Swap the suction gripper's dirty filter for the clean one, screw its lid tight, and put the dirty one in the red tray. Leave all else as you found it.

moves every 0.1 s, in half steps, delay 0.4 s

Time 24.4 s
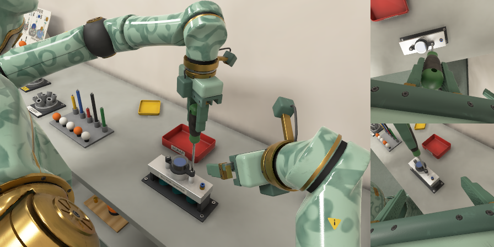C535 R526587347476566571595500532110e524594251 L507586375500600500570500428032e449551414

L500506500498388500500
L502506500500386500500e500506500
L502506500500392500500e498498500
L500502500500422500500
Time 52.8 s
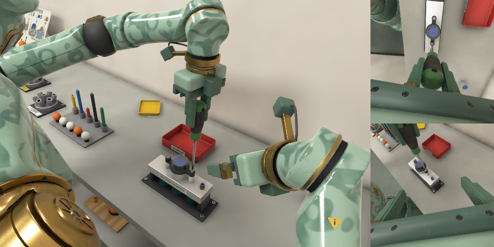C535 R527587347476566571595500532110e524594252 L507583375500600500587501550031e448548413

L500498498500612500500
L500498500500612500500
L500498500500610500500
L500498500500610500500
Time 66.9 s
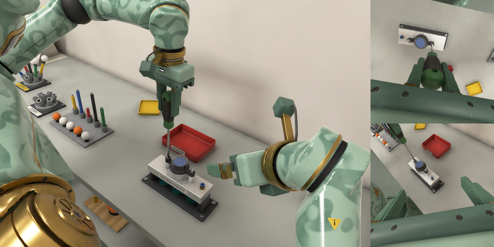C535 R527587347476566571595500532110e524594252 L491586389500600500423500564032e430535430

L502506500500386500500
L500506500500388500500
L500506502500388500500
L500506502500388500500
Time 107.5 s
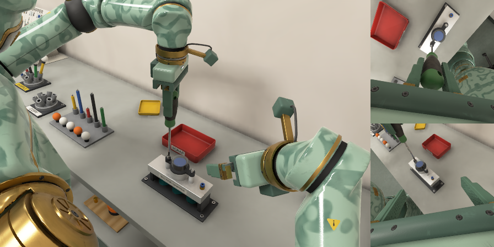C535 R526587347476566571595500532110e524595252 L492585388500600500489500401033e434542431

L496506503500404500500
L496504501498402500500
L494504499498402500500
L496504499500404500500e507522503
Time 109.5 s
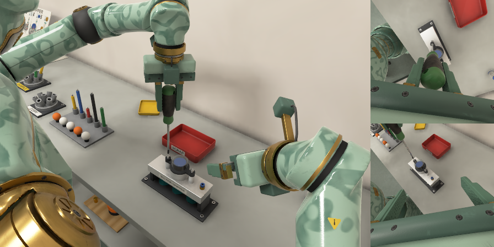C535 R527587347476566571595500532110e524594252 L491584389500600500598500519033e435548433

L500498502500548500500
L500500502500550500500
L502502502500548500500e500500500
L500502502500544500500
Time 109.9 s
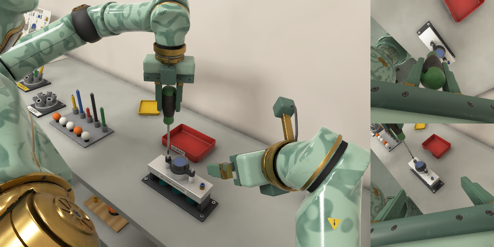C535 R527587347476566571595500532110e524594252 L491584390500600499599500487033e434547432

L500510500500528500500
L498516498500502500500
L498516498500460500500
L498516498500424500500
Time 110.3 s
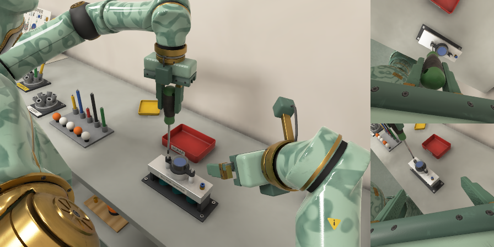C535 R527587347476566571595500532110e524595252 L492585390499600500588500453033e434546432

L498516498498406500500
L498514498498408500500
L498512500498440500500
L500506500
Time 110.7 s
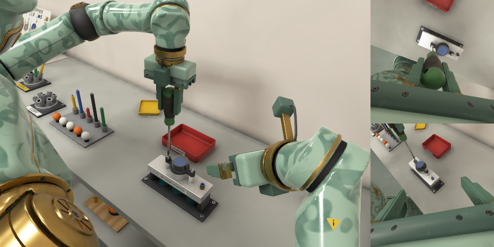C535 R526587346476566571595500532110e524595252 L491586390500600500594500467033e434547433

L500500500500494500500
L500494498
hold
hold
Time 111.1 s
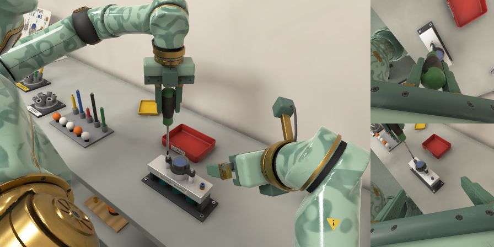C535 R526587347476566571595500532110e524595252 L491586390500600500598500518033e435549433

L498498500
hold
hold
hold
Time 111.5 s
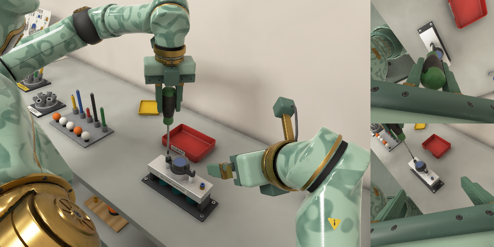C535 R527587347476566571595500532110e524595252 L491585390500600500598500519033e435549433

R490508512498502498475 L498492500
R478516526493502497500 L496484501
R468522538489504496500 L486480501
R460528548485506497500 L472480503
R451536557481506495500 L454482506
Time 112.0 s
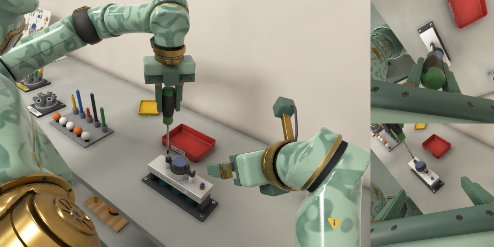C535 R525589348477567570595500531086e524595253 L491584390500600500598500519033e435548433

R445540567481506495500 L440484507e469504530
R443540569481508493500 L424490508
R445538567479508494500 L416496509
R448536560481508495500e514502603 L420498508
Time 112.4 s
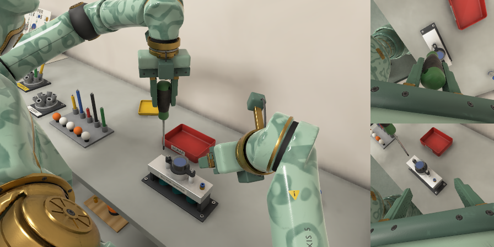C535 R516596360481576562596501528085e530595264 L483580391500600500598499519033e431546435

R455530553485506495500e506502592 L430498506498500502500
R464524539487504496500 L446500504
R475516529491504497500 L458500502
R484508515496502499500 L476498500
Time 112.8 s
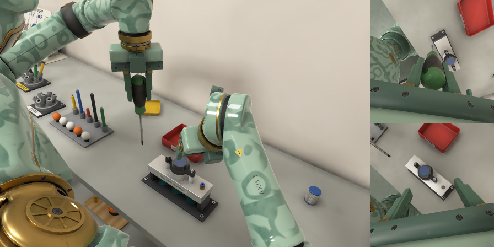C535 R504604374488585551597500522085e534595286 L467579393501600500598499519033e422548443

L492498499
hold
hold
R497516507500500500481
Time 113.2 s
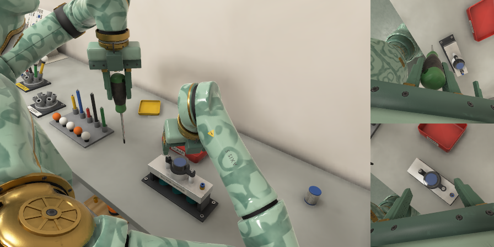C535 R500607379491588547598500521085e535594297 L460579394500600500598500520033e417550447

R496534513
R495550517500498502500
R493556519
R495552517
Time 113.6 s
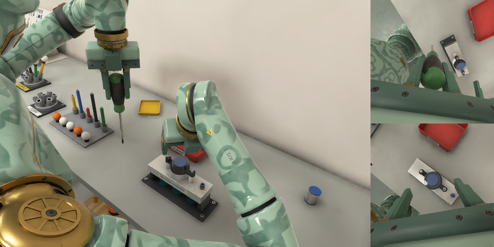C535 R500609380490588546598500521066e534595298 L460579393500600500598500520033e417550447

R496542513
R497530509
R499518504
R498508500
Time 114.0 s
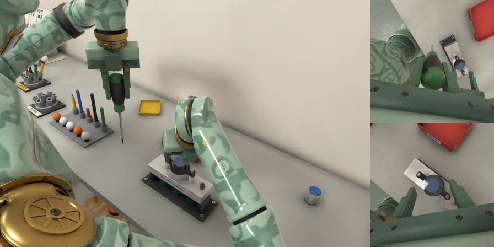C535 R499619383489588546598501522066e532602298 L460579393500600500598500520033e417550447

hold
hold
R500500500500500500472
hold
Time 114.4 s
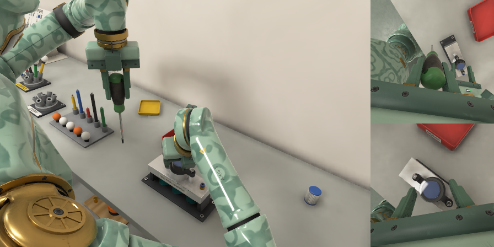C535 R498624385489588547598500522066e531604297 L460579393500600500598500519033e417550447

hold
hold
R500496500
R500492500500500500492
R500486498
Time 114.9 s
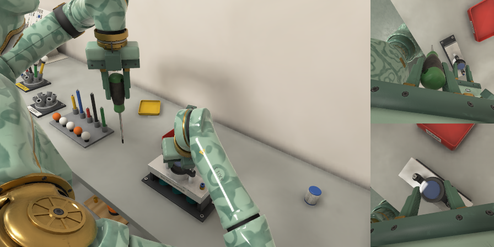C535 R498624385489588547598501522045e531604297 L460579393500600500598500520033e417550447

R500484498
R500484500
hold
hold
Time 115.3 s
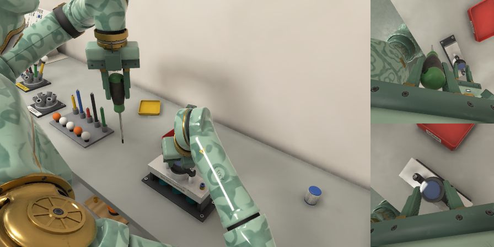C535 R498623385489588547598501522044e531604298 L460579393500600500598500520033e417550447

hold
hold
R500488498
R500478498
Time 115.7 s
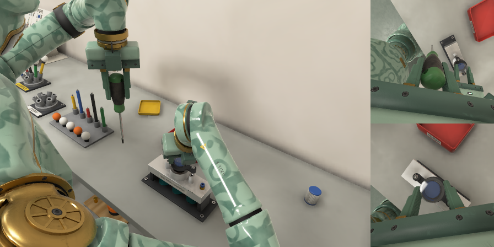C535 R499621385489588547598501522044e531602299 L460579393500600500598500519033e417550447

R505476503
R514480508500502500500
R529494515500504500500e499500506
R542510521500506500500
R556532529500510500500
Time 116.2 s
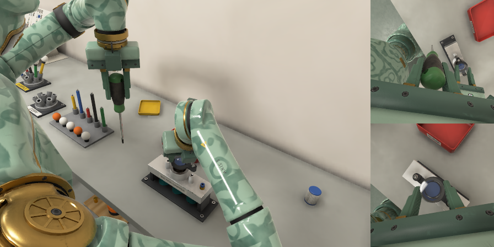C535 R499618385489588547598500522044e532600300 L460579393500600500598500520033e417550447

R565548535502510498500
R570562536500512498500
R571562536502512498504
R565562533502510500500
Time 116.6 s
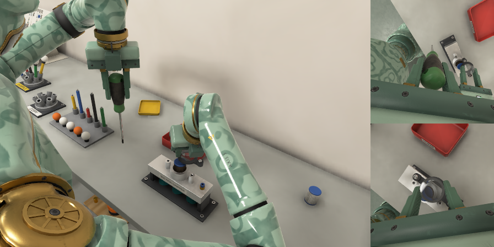C535 R506619389491588547598501518045e532601300 L460579393500600500598500520033e417550447

R558562530502510500500
R545560524502508498500
R531556517e481526509
R518546509500502498500e483524505
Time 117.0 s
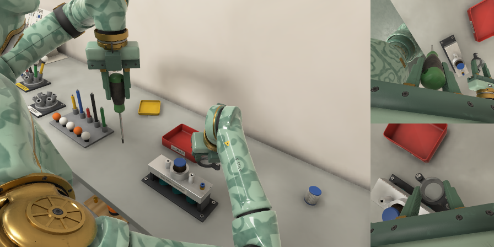C535 R521632397494588547599501510044e529606302 L460579393500600500598500520033e417550447

R509536503
R502524500
R498514500
R498510498500502500500
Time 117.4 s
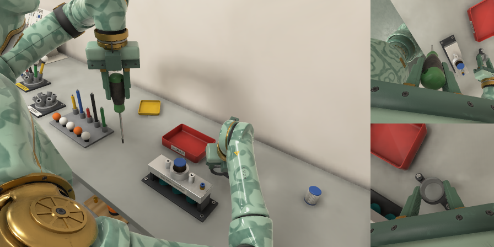C535 R530645402497588547600501506044e526611304 L460579393500600500598500519033e417550447

hold
hold
R500502500
R500502500498500500522
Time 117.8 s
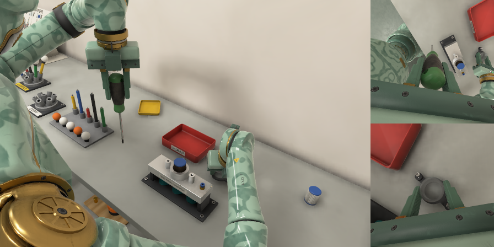C535 R530649402497588548600500505044e525612304 L460579393500600500598500519033e417550447

hold
R498500500500500498500
hold
R500496498
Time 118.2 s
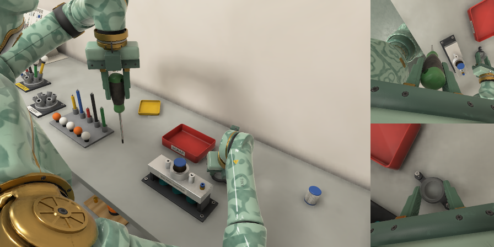C535 R530649402497588548600501505058e525613304 L460579393500600500598500520033e417550447

R500488500
R500478498
R497466496
R495452493500498500509
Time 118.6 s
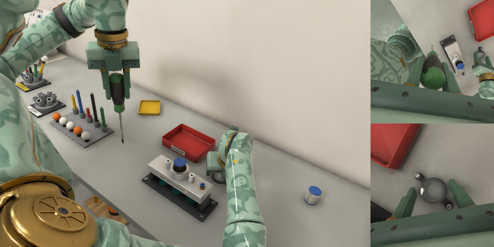C535 R530650402498588548600500505066e525613304 L460579393500600500598500520033e417550447

R490436488
R481426483500498500500
R472418479500496500500
R463412474500494502500
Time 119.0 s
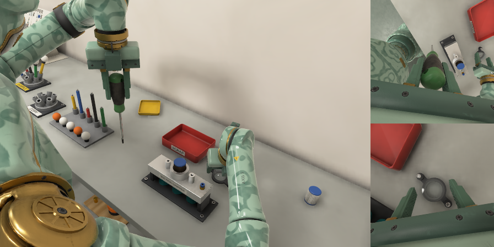C535 R530644401497588548600500505066e527609304 L460579393500600500598500520033e417550447

R456416469498492502500
R449426462498490500500e515470491
R439442456500488500500e508484488
R430458452498488500500
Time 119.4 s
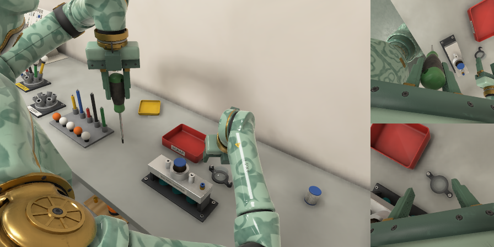C535 R526628397497588548600500507075e531601302 L460579393500600500598500519033e417550447

R430476450498488500500
R435492453498488502500
R446498461500490502500
R458500471500492500500
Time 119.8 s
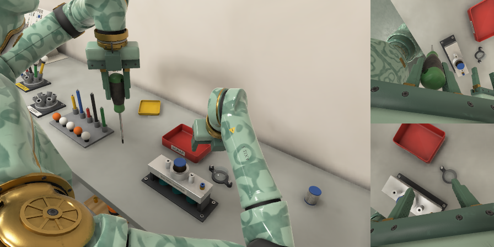C535 R514613389493588548599500515075e534597299 L460579393500600500598500520033e417550447

R477500484
hold
hold
hold
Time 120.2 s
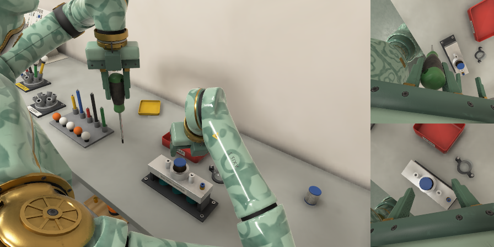C535 R502611380490588547598500522075e534597295 L460579393500600500598500520033e417550447

R495514507500500502481
R493530516
R493542519498500500500
R494548521
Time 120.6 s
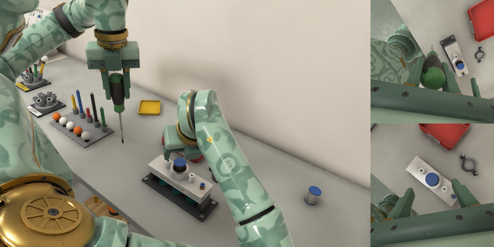C535 R500611379489588547597500523075e534597295 L460579393500600500598500520033e417550447

R493544518
R494538511
R497526507
R499516504
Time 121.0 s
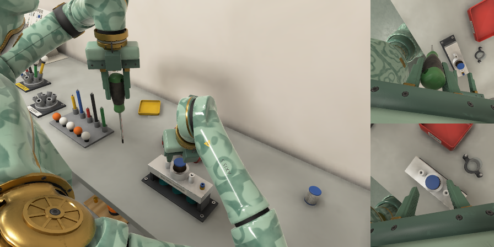C535 R499620383488588546597501523056e532601297 L460579393500600500598500520033e417550447

R498508502
hold
hold
R500498498500500500470
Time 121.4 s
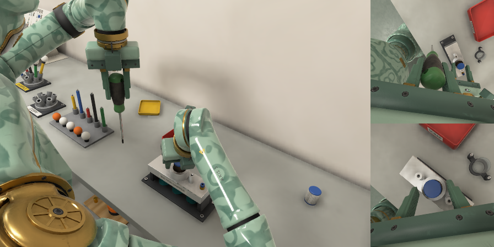C535 R498625385488588546597501523056e530605297 L460579393500600500598500519033e417550447

hold
hold
hold
R498498500
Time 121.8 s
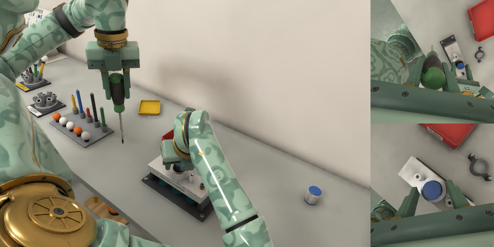C535 R498626385489588546597501523056e530605297 L460579393500600500598500519033e417550447

R498488500500500500492
R500476500e502494510
R500462500
R498454498
R498458498
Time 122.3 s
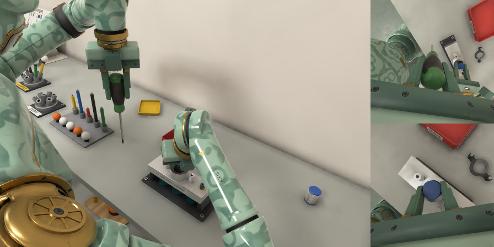C535 R498626385488588546597501523033e530604298 L460579393500600500598500520033e417550447

R500470500
R500484500
hold
hold
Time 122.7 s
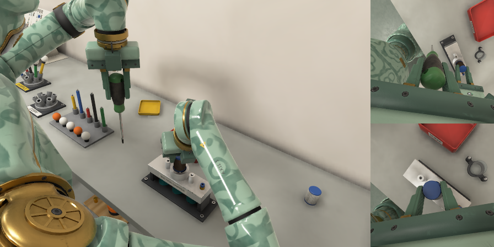C535 R498617385489588546597501523033e532600300 L460579393500600500598500520033e417550447

hold
R501504516
R504508536
R506514556500498500500
R506520570
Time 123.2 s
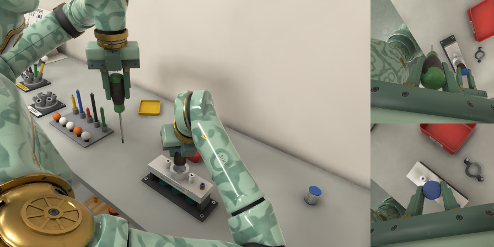C535 R498615385488588546597501523033e532599301 L460579393500600500598500519033e417550447

R509524586502498500500
R511526596e479494567
R512526599502498500500e476490569
R511526598
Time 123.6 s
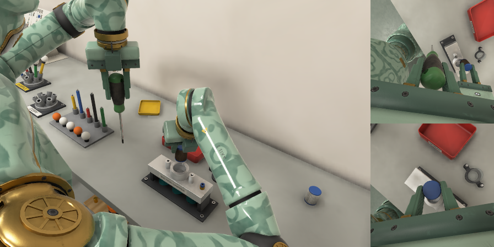C535 R499618396488588545597501524033e530600310 L460579393500600500598500520033e417550447

R510524588
R508520578502498500500
R507516562
R504512544
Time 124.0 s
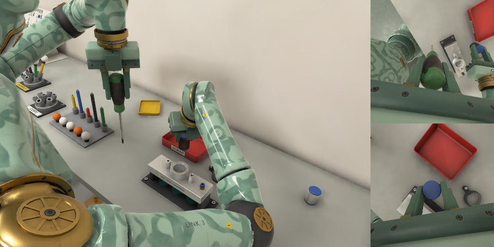C535 R501624414487589544597502526033e525598325 L460579393500600500598500520033e417550447

R502504524
hold
hold
hold
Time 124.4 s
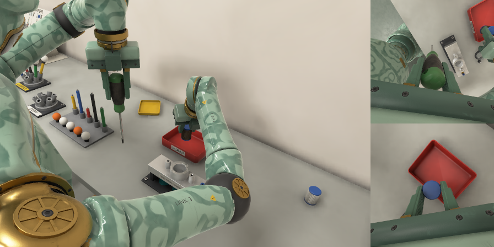C535 R503628430486589544596502527033e518597336 L460579394500600500598500520033e417550447

R501512508
R503528518
R502544520
R501552516
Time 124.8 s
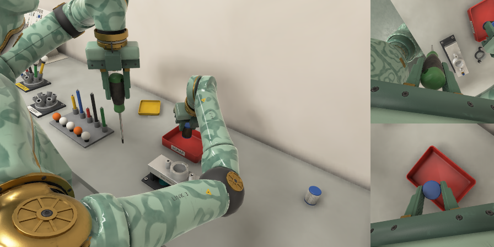C535 R503629432487588545596501527033e518596336 L460579393500600500598500519033e417550447

R499548508e492514501
R500540502
R502526500
R500516498
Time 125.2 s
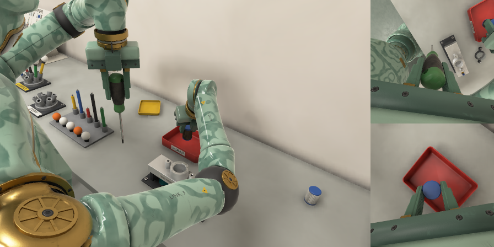C535 R504637436486588545596501527033e514599339 L460579394500600500598500520033e417550447

R500506498
hold
hold
R500500500500500500523
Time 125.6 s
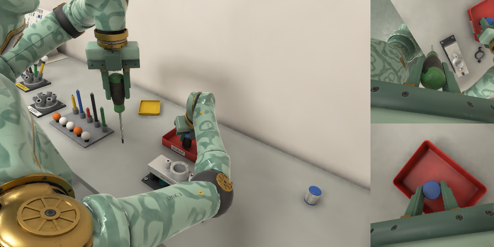C535 R504644436486588545596501527033e514601339 L460579393500600500598500520033e417550447

hold
hold
R498498498
R498492498
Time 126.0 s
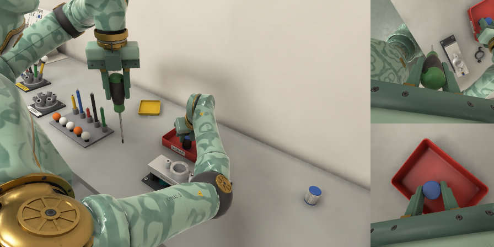C535 R504644436486588545596501527050e513602339 L460579393500600500598500519033e417550447

R500484498
R502474498
R503466493
R512460488502504500524
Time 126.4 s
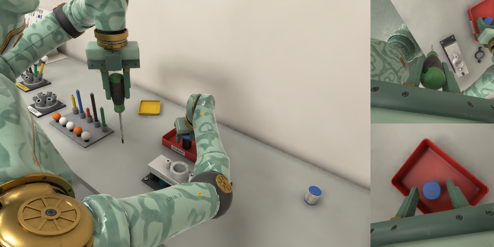C535 R504643436486588545596501527056e514601339 L460579393500600500598500519033e417550447

R527458481502508500500
R544464472502514500500
R560474461502518500500
R573484452502522500500
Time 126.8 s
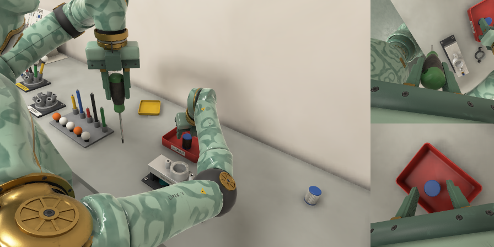C535 R506636434488588546597501525080e516598337 L460579394500600500598500520033e417550447

R582490449502524500500
R586494446502524498500
R587494444504526497500e524508443
R587494442504526499500e520510442
